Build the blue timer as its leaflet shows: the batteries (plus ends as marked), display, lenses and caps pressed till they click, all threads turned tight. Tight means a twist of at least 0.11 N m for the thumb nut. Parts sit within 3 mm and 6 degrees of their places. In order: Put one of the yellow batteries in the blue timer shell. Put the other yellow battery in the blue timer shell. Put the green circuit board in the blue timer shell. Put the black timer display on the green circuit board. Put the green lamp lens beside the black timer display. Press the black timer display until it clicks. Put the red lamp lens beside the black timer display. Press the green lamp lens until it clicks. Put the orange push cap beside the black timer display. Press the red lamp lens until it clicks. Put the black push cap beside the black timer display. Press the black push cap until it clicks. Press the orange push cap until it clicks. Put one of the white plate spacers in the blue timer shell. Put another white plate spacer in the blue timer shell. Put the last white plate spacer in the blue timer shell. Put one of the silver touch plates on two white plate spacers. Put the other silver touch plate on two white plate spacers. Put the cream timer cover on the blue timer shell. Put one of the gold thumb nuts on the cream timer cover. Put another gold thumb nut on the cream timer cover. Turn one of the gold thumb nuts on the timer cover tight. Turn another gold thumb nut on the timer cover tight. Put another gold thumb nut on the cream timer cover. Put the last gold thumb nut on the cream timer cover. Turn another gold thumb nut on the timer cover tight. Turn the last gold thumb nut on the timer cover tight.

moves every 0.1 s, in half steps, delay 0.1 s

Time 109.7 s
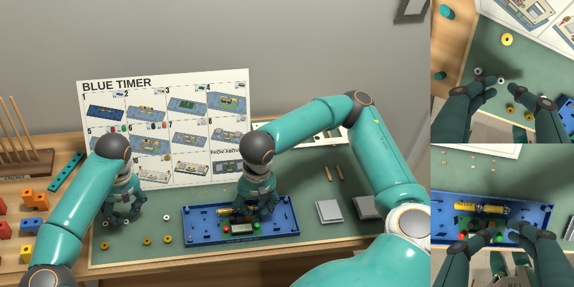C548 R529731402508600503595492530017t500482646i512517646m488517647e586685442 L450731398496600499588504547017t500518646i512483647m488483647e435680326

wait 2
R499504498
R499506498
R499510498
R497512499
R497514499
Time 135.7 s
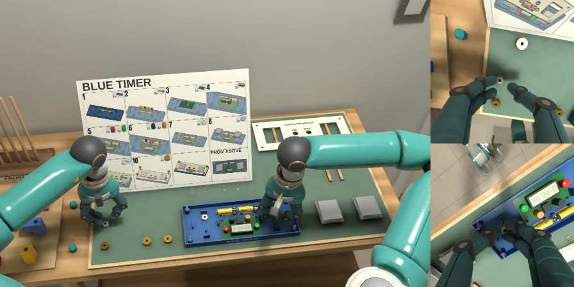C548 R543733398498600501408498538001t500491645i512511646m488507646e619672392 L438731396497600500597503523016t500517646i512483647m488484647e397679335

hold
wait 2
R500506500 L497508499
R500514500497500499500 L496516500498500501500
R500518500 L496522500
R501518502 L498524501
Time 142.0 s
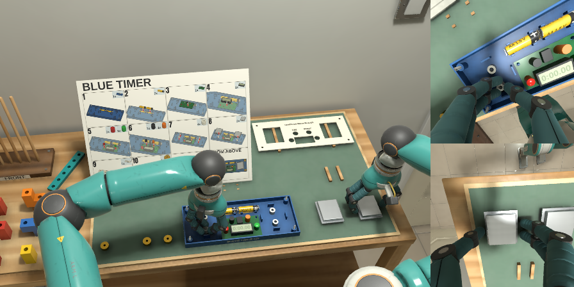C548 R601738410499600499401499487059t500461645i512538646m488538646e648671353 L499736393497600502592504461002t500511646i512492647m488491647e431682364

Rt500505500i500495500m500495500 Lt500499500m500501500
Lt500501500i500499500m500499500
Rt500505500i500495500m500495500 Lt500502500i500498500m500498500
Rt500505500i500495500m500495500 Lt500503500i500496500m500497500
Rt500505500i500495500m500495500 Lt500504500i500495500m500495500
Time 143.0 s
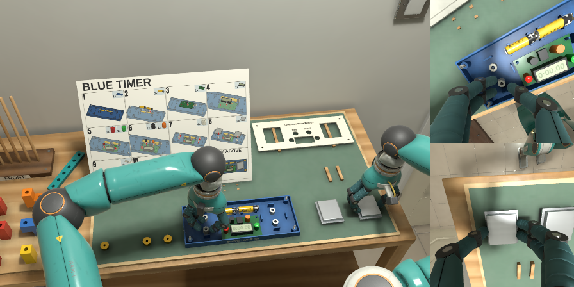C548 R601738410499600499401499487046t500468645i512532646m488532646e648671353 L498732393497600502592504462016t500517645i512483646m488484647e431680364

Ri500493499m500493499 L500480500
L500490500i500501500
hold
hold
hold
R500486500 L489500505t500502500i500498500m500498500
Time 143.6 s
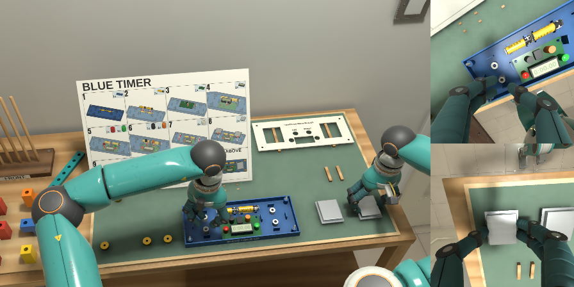C548 R601738410499600499401499487046t500469645i512531647m488531646e648671353 L498729393497600502592504462016t500517645i512484647m488484646e431678364

R497474499 L474500510500494500500
R483466497 L455500517500460500500t500502500
R465464496 L444500522498422501500e470490483
R441476492 L438502524499404503500
R420490489 L439502526501402502500
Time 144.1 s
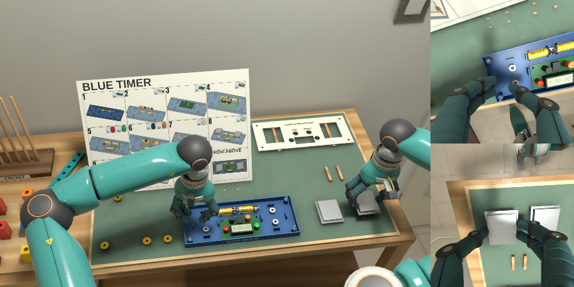C548 R599732410499600499401499487046t500469645i512531647m488531646e648670354 L491729395496600501598504482020t500519645i512482647m488482646e426677361

R401500487 L438502524500400500500
R389500485 L438500524500400500500
R385500485 L438500524501400502500
R387500484 L439500526501400502500e477488480
R389500484e425498581 L439500526501400502500
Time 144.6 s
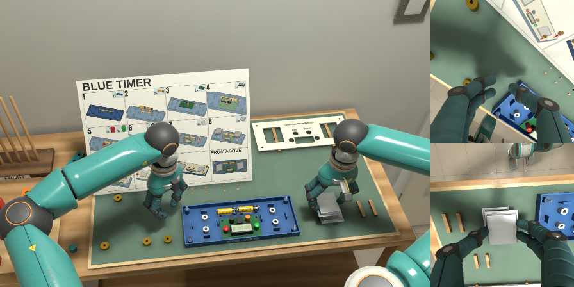C548 R570730406500600499401500487046t500469645i512531647m488531646e638671374 L473729403497600498565504576020t500519645i512482647m488482646e418676356

R391500484e418494576 L438498524501402502500
R408498488 L438498524503402501500
R429504489498500501500 L438502524503400501500
R457512493 L438500524502400499500
R479518499 L440500523502402499500
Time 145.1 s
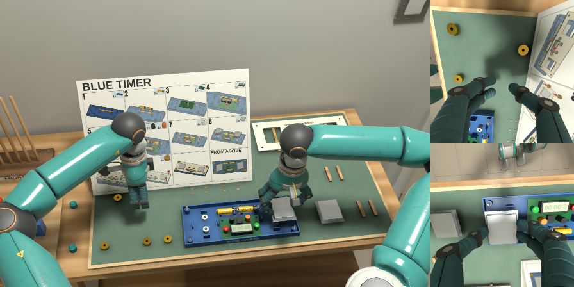C548 R544730403500600499401500487046t500469645i512531647m488531646e618671393 L456729410499600497476502597020t500519645i512482647m488482646e413674351

R493514499 L442500523501404502500
L446502521501412502500
L460510514502438499500
L479518507502468499500
L493514503501488502500
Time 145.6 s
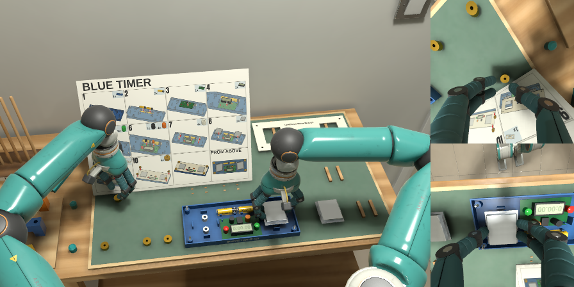C548 R541733402500600499401499487046t500469645i512531647m488531646e615672395 L441730415501600499413502549020t500519645i512482647m488482646e409675348

hold
hold
hold
hold
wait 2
R500506500
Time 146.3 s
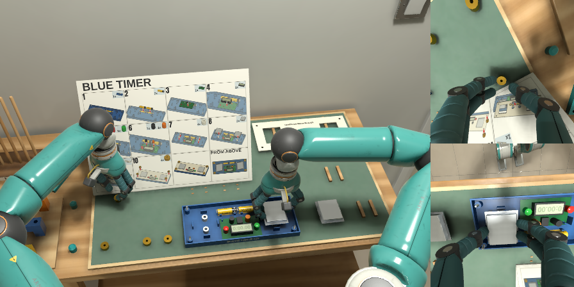C548 R541733402500600499401499487046t500469645i512531647m488531646e616672395 L440731416501600499410501544020t500519645i512482647m488482646e409676348

R502512499
R502512499
R500510500
R500506500
hold
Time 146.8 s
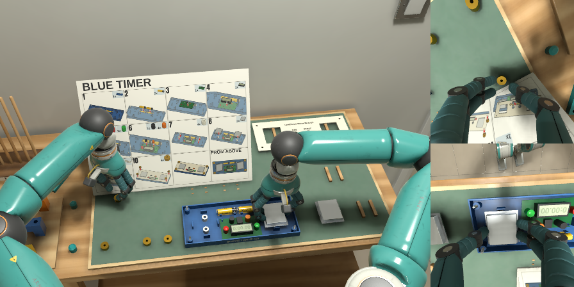C548 R541735402499600499401499487046t500469645i512531647m488531646e616673395 L440731416501600499410501545020t500519645i512482647m488482646e409676348

hold
Rt500504499i500496499m500496499
R500498500t500499500i500499500m500499500
Rt500498500i500502500m500502500
R500496500t500498500i500503500m500503500
R500490500t500497500i500505500m500505500
R500482500t500496500
R500480500
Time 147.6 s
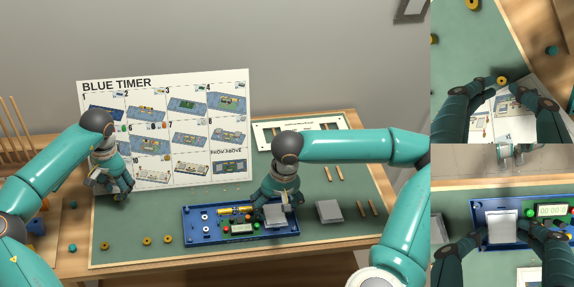C548 R541734402499600499401499487051t500466645i512534647m488534646e616673395 L440731416501600499410501545020t500519645i512482647m488482646e409676348

R500480500
R500486500
hold
hold
hold
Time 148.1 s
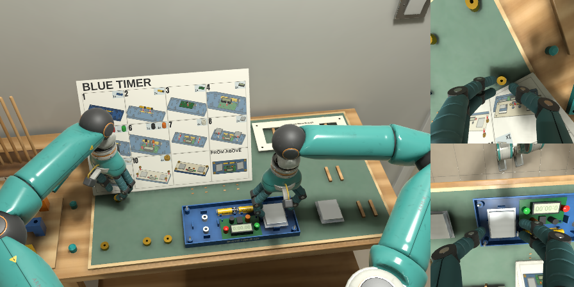C548 R541730402499600499401499487056t500463645i512536647m488536646e616672394 L440731416501600499410501545020t500519645i512482647m488482646e409676348

R512502503t500498500i500502500m500502500
R531502505
R559500508
R583498512
R602500514
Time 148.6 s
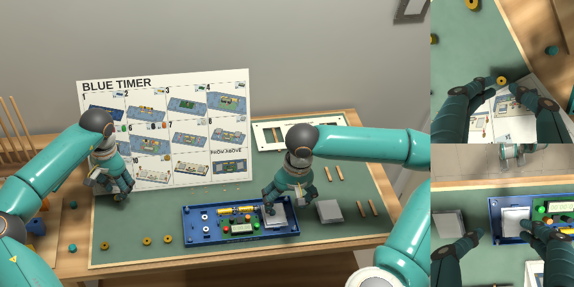C548 R551730404499600499401499487060t500461645i512538646m488538646e622672390 L440731416501600499410501545020t500519645i512482647m488482646e409676348

R607500516
R594502513
R573504510
R545514506
R521520503
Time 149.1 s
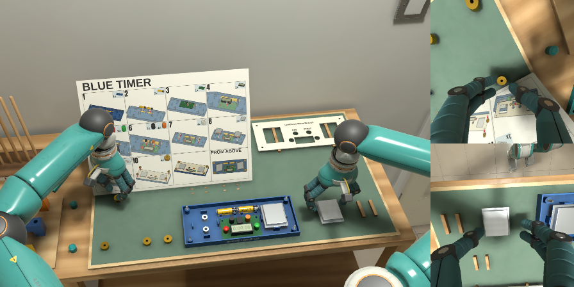C548 R575731407499600499401499487060t500461645i512538646m488538646e640672371 L441731416501600499410501545020t500519645i512482647m488482646e409676348

R508514503502500499500
R503506501
hold
hold
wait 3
R500508500
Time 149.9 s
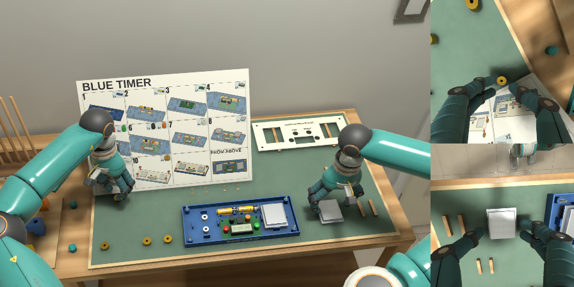C548 R577734407499600499401499487060t500461645i512538646m488538646e641672369 L440731416501600499410501545020t500519645i512482647m488482646e409676348

R499516498
R499520498
R500518500
hold
R500502500
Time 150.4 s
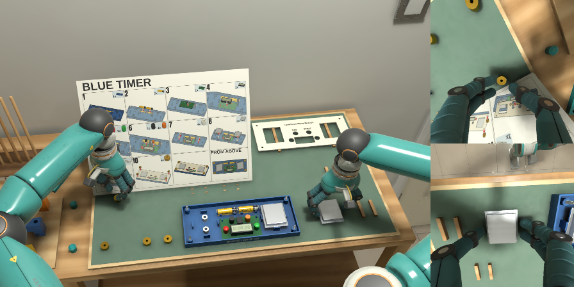C548 R577737407499600499401499487060t500461645i512538646m488538646e641672369 L440731416501600499410501545020t500519645i512482647m488482646e409676348

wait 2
Rt500505500i500495500m500495500
hold
Rt500505500i500495500m500495500
Rt500505500i500495500m500495500
Rt500505500i500495500m500495500
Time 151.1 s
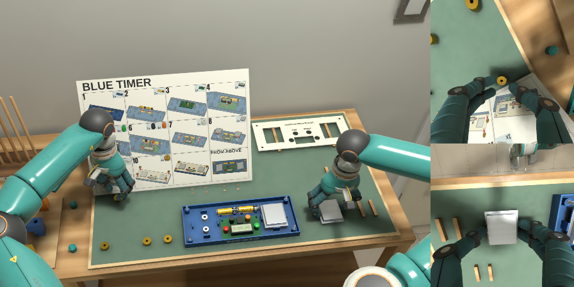C548 R577738407499600499401499487052t500465645i512534647m488534647e641672369 L440731416501600499410501545020t500519645i512482647m488482646e409676348

Rt500505500i500495500m500495500
Rt500501500i500499500m500499500
Rt500505499i500497499m500497499
R500498500t500508498i500495499m500495499
R500488500t500510498i500493499m500493499
R496474500i500493499m500493499
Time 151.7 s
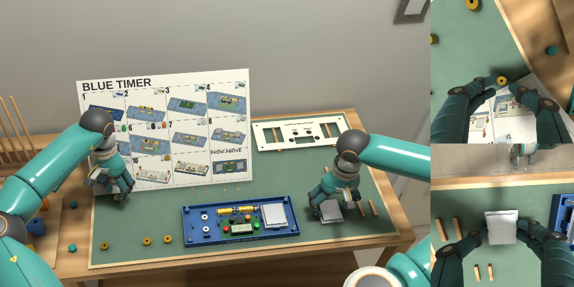C548 R577738407499600499401499487046t500468645i512531647m488531646e641672369 L440731416501600499410501545020t500519645i512482647m488482646e409676348

R481464498
R462464494
R434476491e463492548
R411492489e444496568
R394498485e429502579
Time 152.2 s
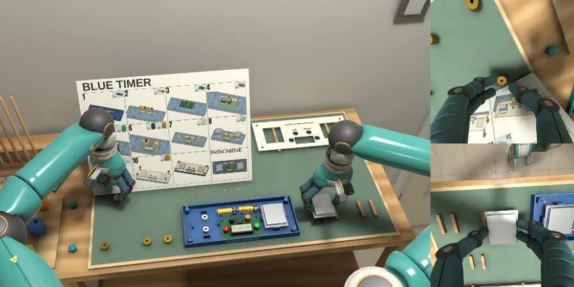C548 R571730406499600500401499487045t500468645i512531647m488531647e636671375 L441731416501600499410501545020t500519645i512482647m488482646e409676348

R384502483498500501500e412498581
R380500483e403498576
R379500481e393502570
R381500481e388500559
R381498482e384494545
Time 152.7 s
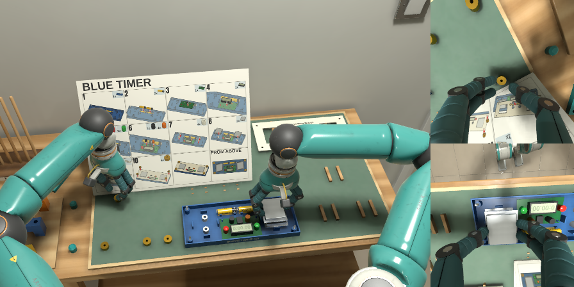C548 R537730402500600499401500487045t500468645i512531647m488531647e611671397 L440731416501600499410501545020t500519645i512482647m488482646e409675348

R382500484
R384500483
R400500485
R423502487
R453512493
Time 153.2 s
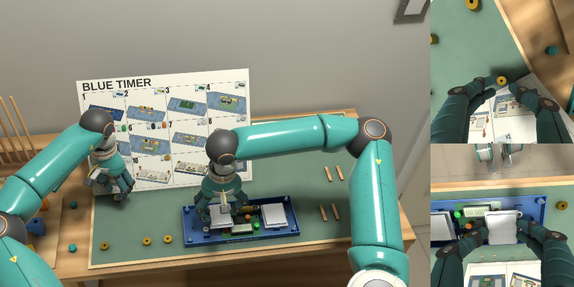C548 R505730398500600499401500487045t500468645i512531647m488531647e580671406 L440731416501600499410501545020t500519645i512482647m488482646e409676348

R477520498
R493516499498500501500e494504501
Re502496499
hold
hold
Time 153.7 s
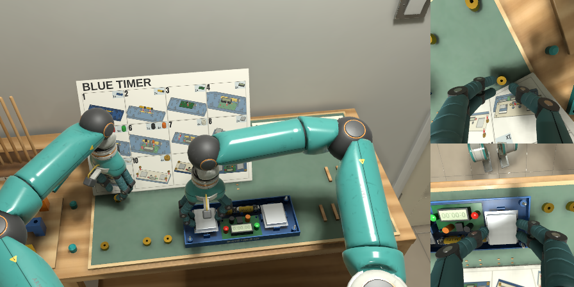C548 R499733397500600499401499487045t500468645i512531647m488531647e573672406 L440731416501600499410501545020t500519645i512482647m488482646e409676348

hold
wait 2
R501506502
R501510502
R501512502
R500510500
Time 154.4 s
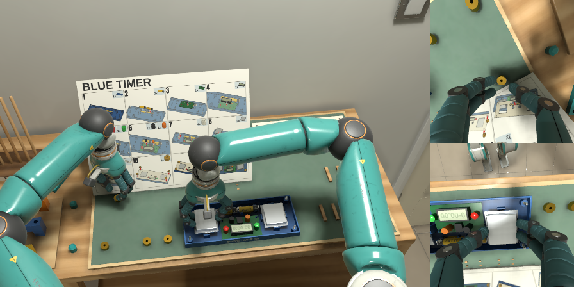C548 R499734397499600499401499487045t500468645i512531647m488531647e573673406 L440731416501600499410501545020t500519645i512482647m488482646e409676348

R500506500
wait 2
Rt500505499i500496499m500496499
R500498500t500499500i500499500m500499500
Rt500498500i500502500m500502500
R500496500t500497500i500503500m500503500
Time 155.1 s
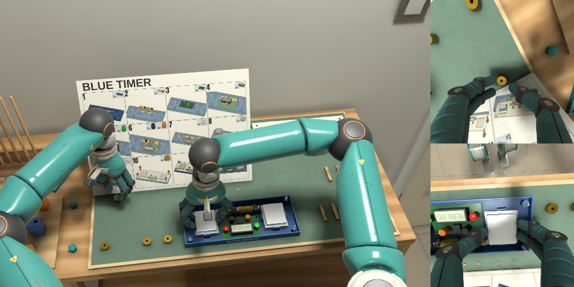C548 R499735397499600499401499487047t500467645i512531647m488531647e573674407 L440731416501600499410501545020t500519645i512482647m488482646e409676348

R500488500t500497500i500504500m500504500
R500482500t500496500i500504500m500504500
R500480500
R500480500i500502500m500502500
R500486500
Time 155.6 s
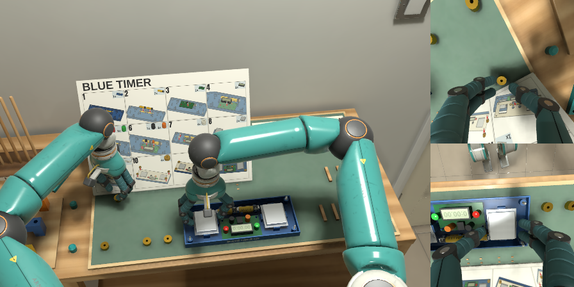C548 R499731397499600499401499487056t500463645i512536647m488536647e573672406 L440731416501600499410501545020t500519645i512482647m488482646e409676348

R500496500i500501500
hold
hold
R514500507t500492500i500508500m500509500
R532500516502502499500t500483500i500517500m500517500
R560498529500518500500t500476500i500524500m500524500
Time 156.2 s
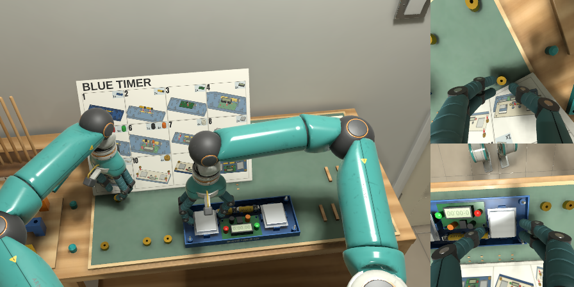C548 R500730397500600499401499487059t500461645i512538647m488538647e574671406 L440731416501600499410501545020t500519645i512482647m488482646e409676348

R587496539500534500500t500475500i500525500m500525500e588494490
R604496548500542500500e608492481
R612496551500546500500e606496472
R615498552499546498500e603498465
R615496552499546498500
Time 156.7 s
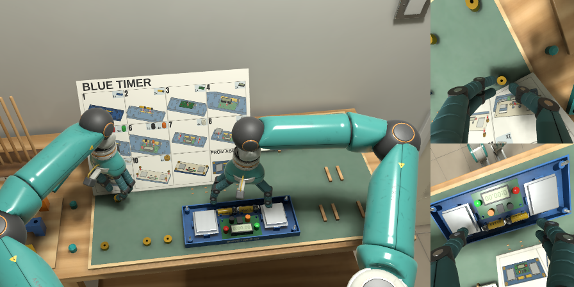C548 R524729408499600499402499517118t500431646i512567647m488567647e599671402 L441731416501600499410501545020t500519645i512482647m488482646e409675348

R613494553500548500500
R614496555502548499500
R614496555501546497500
R609496559499546498500
R593496576500548500500e528498476
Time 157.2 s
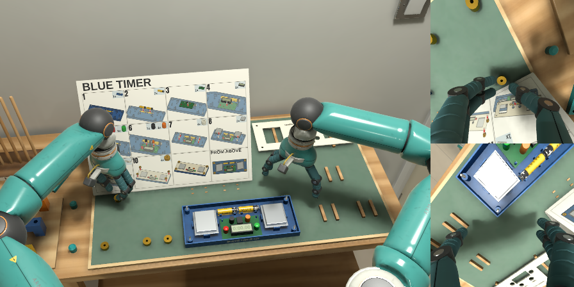C548 R556728423499600500419500559120t500431646i512567647m488568647e623672389 L441731416501600500410501545020t500519645i512482647m488482646e409676348

R569498596502548499500
R533498613501546497500
R504500622501546497500
R488500620502544499500
R483500614502542499500
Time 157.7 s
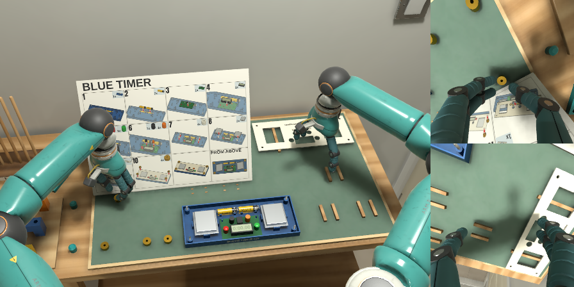C548 R571727450500600500453500588120t500431646i512567647m488568647e619673393 L440731416501600499410501544020t500519645i512482647m488482646e409676348

R481506601502538499500e399510549
R482514585502532499500
R487522557504522498500
R492532526502512499500
R495524509502506499500
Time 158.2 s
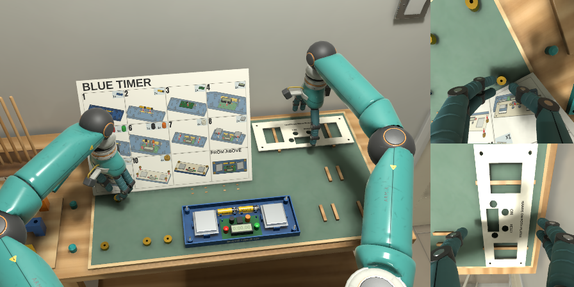C548 R568730474500600500484500599120t500431646i512567647m488568647e595677405 L440731416501600499410501545020t500519645i512482647m488482646e409675348

hold
hold
hold
hold
hold
